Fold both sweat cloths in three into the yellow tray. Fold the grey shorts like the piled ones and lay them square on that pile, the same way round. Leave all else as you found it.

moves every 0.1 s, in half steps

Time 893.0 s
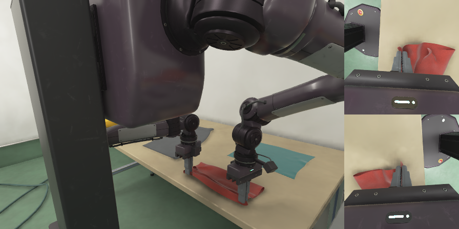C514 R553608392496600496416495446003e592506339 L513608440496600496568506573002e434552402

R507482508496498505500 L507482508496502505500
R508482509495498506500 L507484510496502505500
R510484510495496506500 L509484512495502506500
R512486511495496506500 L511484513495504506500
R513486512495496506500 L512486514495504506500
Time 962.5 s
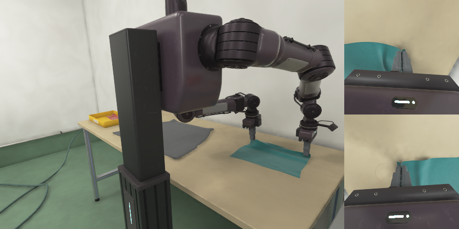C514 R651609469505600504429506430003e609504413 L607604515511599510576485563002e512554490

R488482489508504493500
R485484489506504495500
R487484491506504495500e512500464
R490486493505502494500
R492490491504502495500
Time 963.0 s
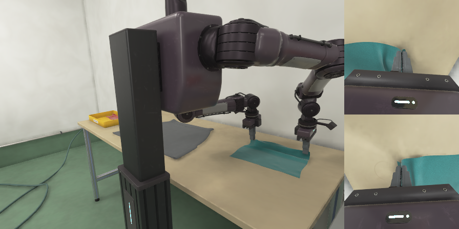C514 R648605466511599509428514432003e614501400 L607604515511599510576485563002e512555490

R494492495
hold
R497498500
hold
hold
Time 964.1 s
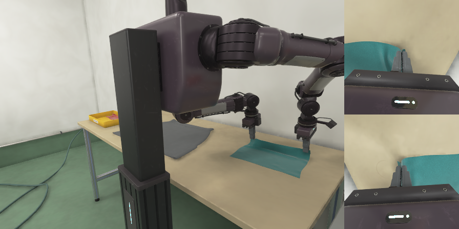C514 R648603466514598512428518433003e615499396 L606602514514598512575482564002e510555490

R498480493508500493500 L492478494506498492500
R498482493509500492500 L490480493507498490500
R496484492509498492500 L489482492507498490500
R496488492510498490500 L487488491510498490500
R493492490511498488500 L485492487511498488500
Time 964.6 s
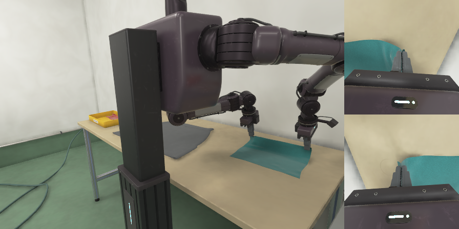C514 R648599463522595520431530434003e617497386 L604598512522595520572470563002e503558491

R488496486513498485500 L482496484511496488500
R486498482516500485500 L479498482512496487500
R484500481516500485500 L478500479513498485500
R483500483515498486500 L478500479513498485500
R483504483512498487500 L479502482512498487500
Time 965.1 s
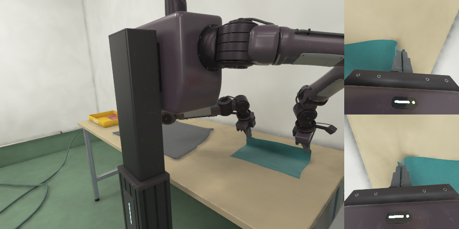C514 R645599459533589532436546439003e616498372 L599598507533589531565455561002e491559501

R486508485511500488500 L482506484511498488500
R487514488511500488500 L482512484510498490500
R487516488510500490500e495508486 L483518485507500490500
R488516489509500492500 L483520485507500490500
R489514492508500493500 L485518487509500492500
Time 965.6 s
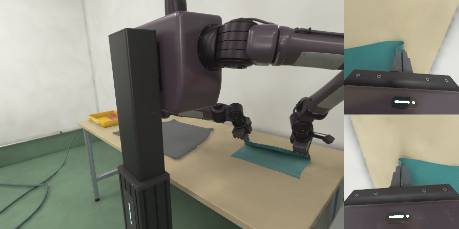C514 R641603455542581540441558444003e614500365 L594602502542582539559443557002e487554512

R489514492506500495500 L487518488508500493500
R492512491506500495500 L489518492506500495500
R493512492505500494500 L489516492505500494500
R492512494504500495500 L490514493504500495500
R494510495502500497500 L491512496502500497500
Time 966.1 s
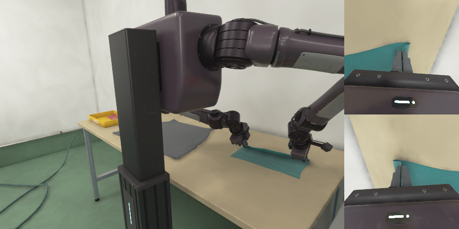C514 R640607454546578544444563446003e613503363 L592607500546578543556437554002e489549519

R495508496502500497500 L492510497502500497500
R496504499
L496502499
L497500500
R498498499
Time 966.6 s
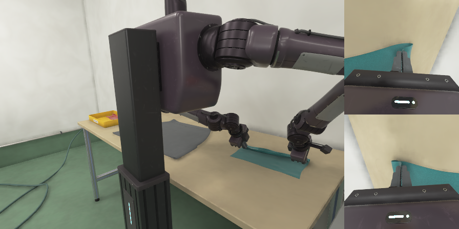C514 R639608453546577545445564447003e613504363 L591608499547577544555436553002e490548520

R498498499500500500510 L497498500501500498510
R499496502500500500507 L499496502501500498507
R502494504500500500514 L502494504500500500514
R504492505 L502494504
R504492505501500498522 L502492504500500500522
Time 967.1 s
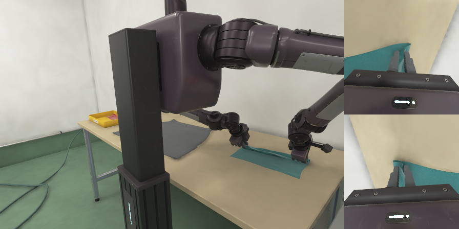C514 R640607454546577545445564447011e613504363 L592607500547577544555436553012e490548520

R502492507 L504492505
R502492504 L502492504
R500494503 L500496503
hold
R492498494498500503500 L494498495498500503500
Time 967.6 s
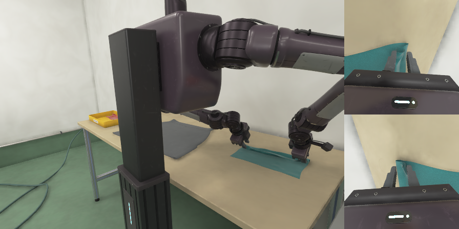C514 R641606455546576545445564447025e613504363 L593607501547577544555436553024e490548520

R488498489494500505500 L488498489496500505500
R485496487492500507500 L483498485494500505500
R481496486492500507500 L483498485491500508500
R479498485491500508500 L482498484491500508500
R480498483491500508500 L480496483491500508500
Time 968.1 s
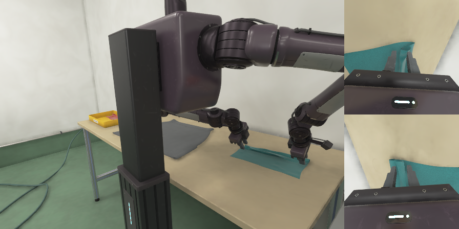C514 R637606451541583539440556443025e613502361 L589606497541583538560444557024e486552515

R480498483491500508500 L482496484491500508500
R480498483491500508503 L482498484491500508503
R483496485492500507500 L485498487494500508500
R488494489492500507504 L488496489495500506504
R494488498492500507500 L494488498492498507500
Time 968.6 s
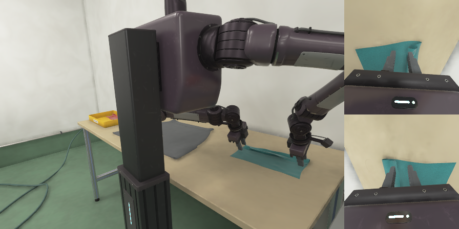C514 R633606447535588534437548439029e612500360 L586606493535588533563452560028e482556509

R500480507491500508503e509484524 L502480504491500508503
R505476511489500512500 L507476508490500510500
R507474510486500512503 L507474510488500513503
R506478512485500514500 L507480510487500515500
R505484511485500514500 L507486510486500512500
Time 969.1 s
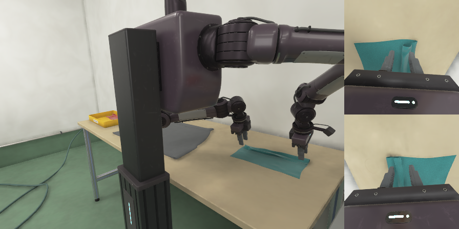C514 R635600450523595523432533434035e615496368 L588600496523595522569468565034e485561495

R505490511489500512500 L507490510489498512500
R504494508491500508500 L504494508491500508500
R501496506494500505500 L502496504495500504500
R497498500497500500503 L497498500499500502503
R496498499500500500500 L497498500
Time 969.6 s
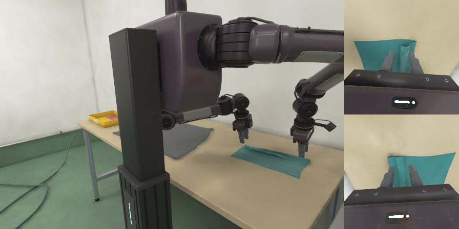C514 R636599451518597517430525433035e616496374 L589599497518597517570475567034e490562488

hold
hold
R500498500500500500503
hold
R497498500
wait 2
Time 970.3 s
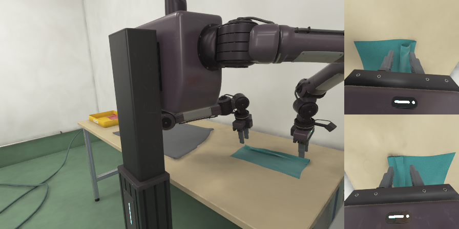C514 R636599451518597517430525433038e616496374 L589599497518597517570475567037e490562488

hold
hold
Le507498508
hold
Le511496508
hold
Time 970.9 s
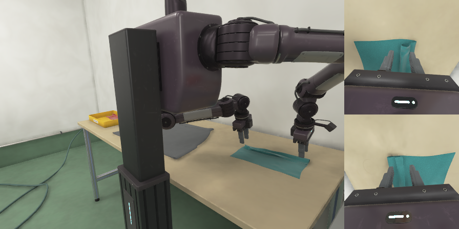C514 R636599451518597517430525433038e616496374 L589599497518597517570475567037e491562490

Le518496506
hold
Le524494505
hold
Le526492505
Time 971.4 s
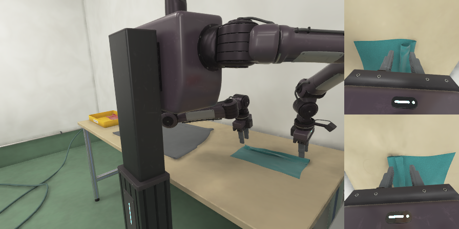C514 R636599451518597517430525433038e616496374 L589599497518597517570475567037e494560492

Le529492504
Le530492502
Le529490501
hold
hold
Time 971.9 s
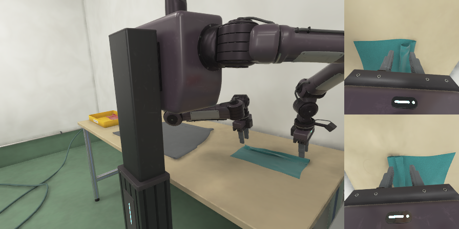C514 R636599451518597517430525433038e616496374 L589599497518597517570475567037e500558493

hold
hold
R499502504496500502495 L503502502499500504495
R501506508494500505488 L506504505497498510489
R503508512491500508500 L510506507498498513500
R504510515490500510481 L511508508498500516483
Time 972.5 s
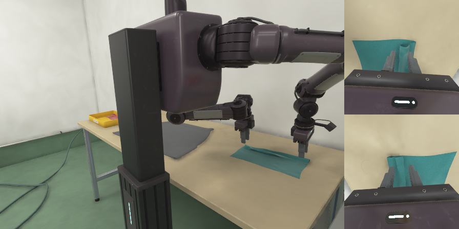C514 R637600453514598513429519432027e616496379 L591600498511598516571481568026e505557493

R503510517489500512500 L512508507497500518500
R503510517487500511493 L514508508496498519493
R504510518487500511500 L514508508496498519500
R503510517488500513496 L513508509497498518497
R503508517489500512500 L513508509497498518500
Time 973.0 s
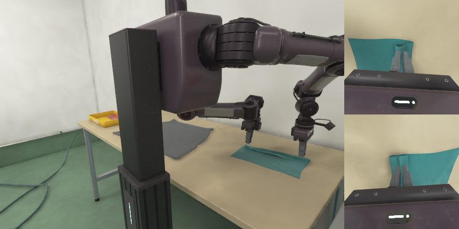C514 R638604457502600502428503431005e616499394 L596603500493599513572496569005e517551491

R502506514490500510500 L511506505498500516500
R500504507494500505500 L505502504498500509500
L499500502e498504496
R496496499 Le484512498
Le486510499
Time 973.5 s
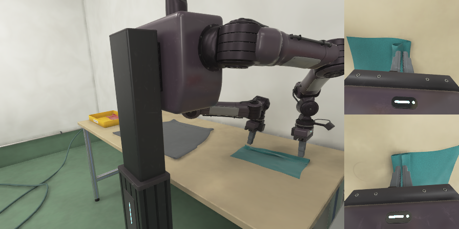C514 R639605459497600497428496431005e614500401 L598605501485598512572503569005e520550489

Le490508497
L497498500
R499500502499500502495 L499498502499500502495e498502496
R499502504495500504500 L503502502498500506500
R498506506494500505500 L503504502500500507500
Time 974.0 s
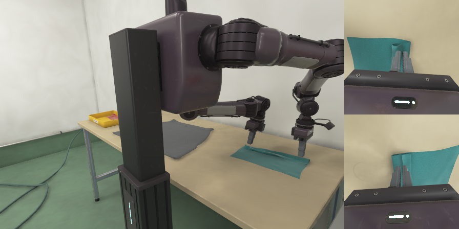C514 R639605460496600496428494431005e613501404 L598605501483598512572504569003e518551488

R498508506 L503506502499500504500
R497508500 L499510502
R497510498 L496510499
R497512498 L496512499
R496514499 L497514500
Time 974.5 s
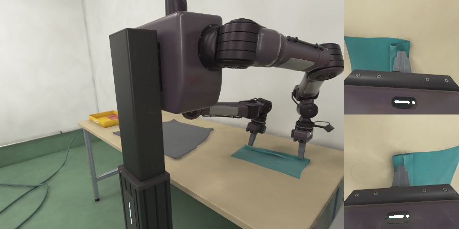C514 R639608460494600494428492431000e612503407 L599608501481597511572506569000e520550487

R496514502 L497514500
R497512500 L497512500
R498508499 L497510500
hold
R497500498500500500510 L494502501500500500510
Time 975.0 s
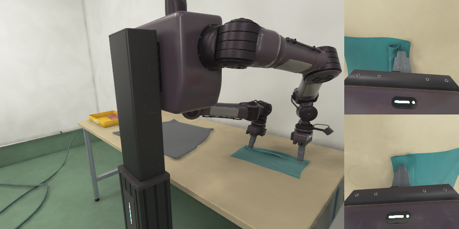C514 R639611461494600495428492431000e611505408 L599611501481597511572506569000e521550486

R497500498500500500509 L497502500500500500509
hold
hold
L496502502500500500497
L494502501
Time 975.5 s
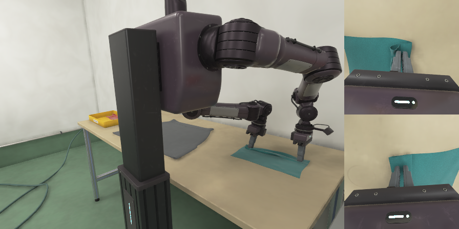C514 R639611460494600495428492431008e611505408 L599611501481598511572506569004e521549486

R497502500500500500497 L494502501500500500505
hold
R496500499500500500509
hold
hold
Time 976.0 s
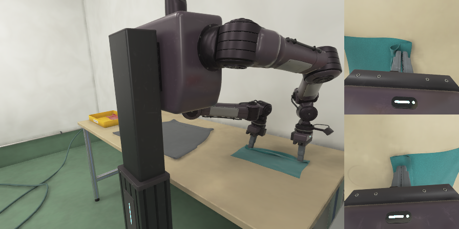C514 R639611461494600495428493431002e611505408 L599611501481598512572506569004e520550486

hold
hold
R497502498500500500497
hold
hold
R498502499500500500509
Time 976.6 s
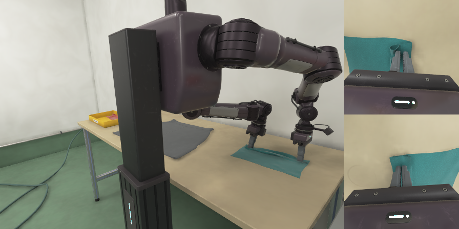C514 R639611461495600495428493431003e611505408 L599611501481598512572506569007e520550486

hold
hold
hold
hold
hold
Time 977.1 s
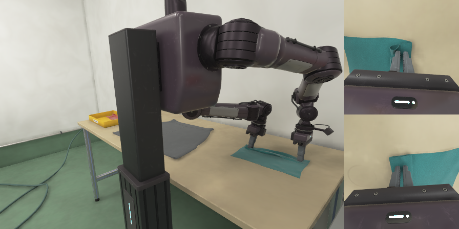C514 R639611461495600495428493431007e611505408 L599611501481598511572506569007e520550486

R496500499497500500507 L494502501499500502507
R494500495495500504500 L493502500498500503500
R492500494494500505508 L492500497498500503514
R490500493494500505500 L489500495498500503500
R490502493496500505507 L489500495498500503521
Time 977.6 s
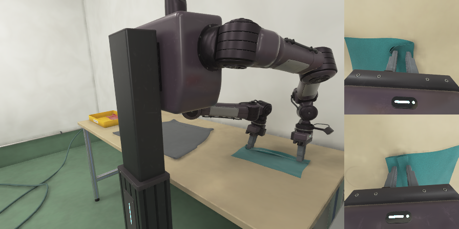C514 R639611460492599492428488431022e610505411 L598611500479597510572508569019e521550486

R489502492 L489502495498500503500
R490502493499500502507 L491502496498500503507
R490502493 L489502495
R490502493500500500507 L489502495500500500507
R489502492501500498500 L489502495
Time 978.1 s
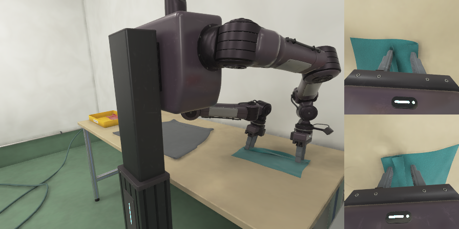C514 R637611458491599491428487431042e611505409 L596610499479597509572510568042e519550486

R489502492501500498507 L489502495500498500507
R489502492501500498500 L489502495501498498500
R490502493502500497507 L489502495503500500507
R489502492 L489502495
R490502493503500500506 L491502496500500500506
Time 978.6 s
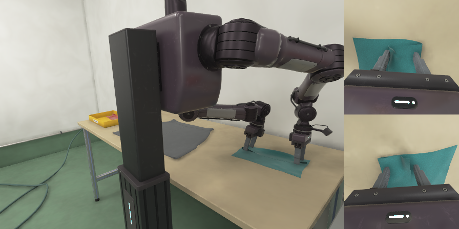C514 R635611457494600494428491431061e613504403 L595610497480597511572508569061e517552486

R490502493504500498500 L489502495501500498500
R490502493 L489502495
R490500493e500496500 L491502496
R491500496500500500500e501496506 L491502496500500500500
hold
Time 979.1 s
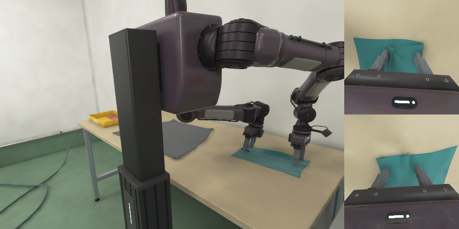C514 R634611455495600496428494431062e614503399 L593610496481597512572506569062e515554487

hold
R497500498
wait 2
R497494498 L496496499
R497488498 L496488499
R497484500 L497484500
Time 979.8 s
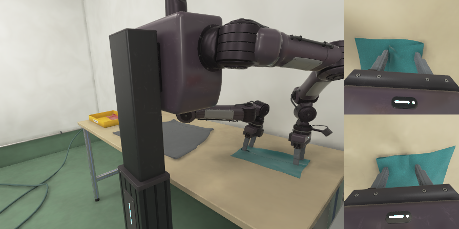C514 R634610455495600496428493431062e614502398 L593609496481597512572506569062e514554487

R496482502500500500496 L497484500500500500496
R500486503 L498488506500500497500
R506492505501502498490 L500492510496500495490
R511494505 L503496512495500494500
R512494507501502498494 L505496514496500492486
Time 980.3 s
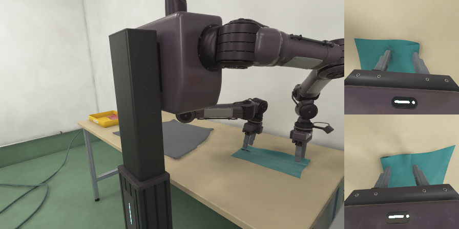C514 R636607456496600496427494431047e615501398 L594607498484598509572505569047e514554488

R514494508 L507496515496500492500
R516496509502502497494 L505498516496498492494
R515498506 L507500515494498491500
R514502505501502498496 L507502515496500492496
R511502505501502498500 L505504511498500493500
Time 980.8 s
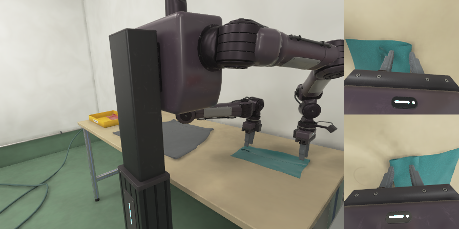C514 R641607458497600498426496433036e614501401 L597607502492600505572503569036e513555486

R508502506 L503504510498500493500
hold
hold
hold
R499500502 L499500502500498500500
R500502503501498498500 L500502503500494500500
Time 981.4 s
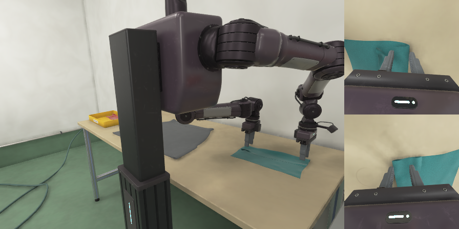C514 R642608459497600498426497433036e614502402 L597608503494600504572502570036e512555486

R500504503 L502502504500492500500
R500504503500498500500 L500502503500494500500
R498504503 L499504502
R497506500 L497508500
R498508499 L497508500
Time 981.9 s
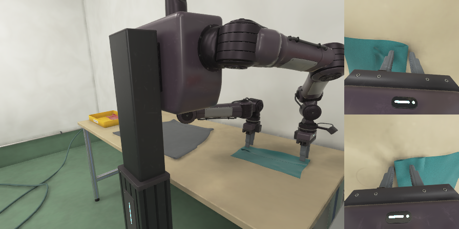C514 R643610460498600498427497432036e613503404 L598609504493600503569502573036e514554485

R498508499 L497510500
R497508500 L497510500
R496506499 L497508500
R496502499
R496502499
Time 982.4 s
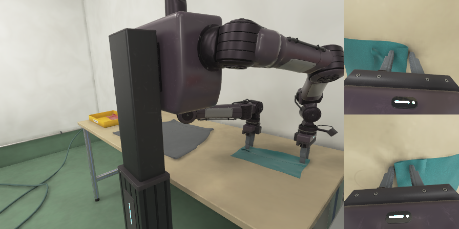C514 R643612459498600498427497432036e612504404 L598611504493600503569502573036e514554485

hold
hold
R496502499500500500496 L497502500500500500496
hold
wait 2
L497502500500500500497
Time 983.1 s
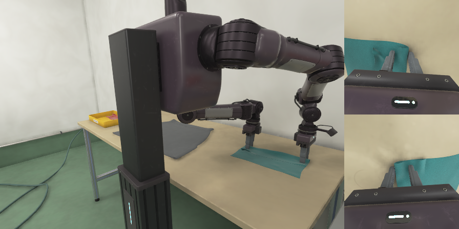C514 R643612459498600498427497432032e612504405 L598611504493600503569502572032e514554485

R497502500500500500497
hold
hold
R497502500501500498497 L496502499500500500497
R496502499
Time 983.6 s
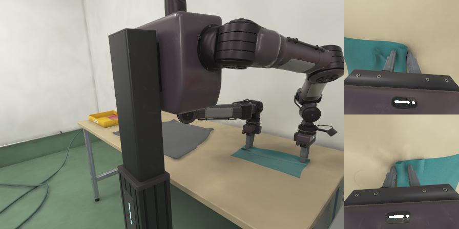C514 R643612459498600498427497432027e612504405 L598611504493600503569503572027e514554485

R495502496500500500494 L494502498501500498494
R494502495 L494502495
R494502495500500500496 L494502495500500500496
R494502495 L492502497
R494502495500500500494 L494502498500500500495
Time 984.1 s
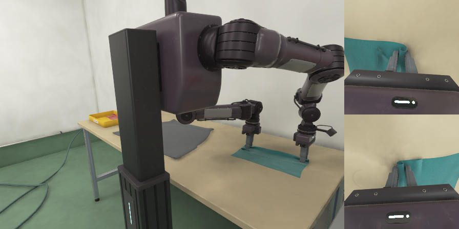C514 R642612459498600498427497432018e613504404 L597611503494600503569502572017e513555484

R494502495 L492502497
R495502494500500500496 L492502497500500500496
R495502494 L492502497
R495502494500500500494 L492502497502498501494
R495502494500500500494 L492502497502498501494
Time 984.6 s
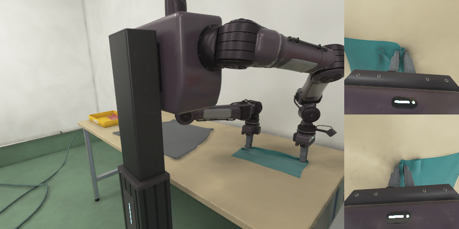C514 R641612458498600498427497432011e613504403 L597611502494600503569502573010e512555484

R493502492500500500495 L492502497499500502495
R492502494 L491504496
R494502495
hold
hold
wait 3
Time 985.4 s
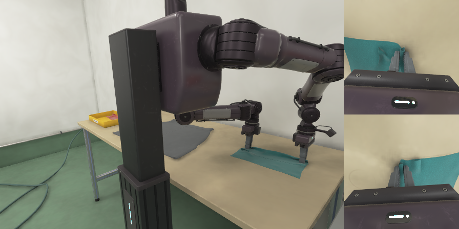C514 R640612458498600498427497431011e613504401 L596611501493600502569503573010e512556484

R496496495502500497500 L493498500504500498500
R496492495505500494500 L493492500506500495500
R496486495508500493500 L494486498506500492500
R492480497509500492500 L494482495506500492500
R492480497509500492500 L492482497508502493500
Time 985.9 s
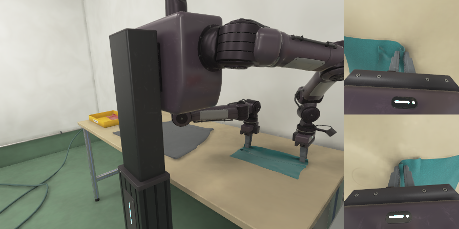C514 R640609457503600503427504431010e615502394 L595609501498600507569496573010e507558485

R492480494506500492500 L492482497506502492500
R492480494506500492500 L492482494506500492500
R490478493509500492500 L492482491507500490500
R488478489509500492500 L489480492507502490500
R487478488509500492500 L487480491507502490500
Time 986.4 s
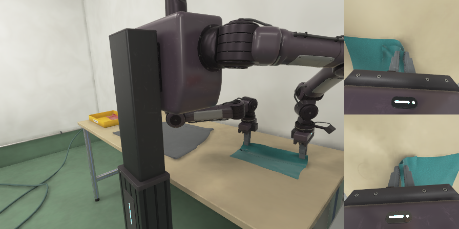C514 R638605455510599509428514432010e616499384 L594605499506599513569486571010e501559488

R485482489509500492500 L485482489509502492500
R484484488509500492500e500488470 L485484489509500492500
R482484487510500490500 L485486487508500489500
R482484484511500488500 L483488485509502487500
R480488480511500488500 L479488485512502487500
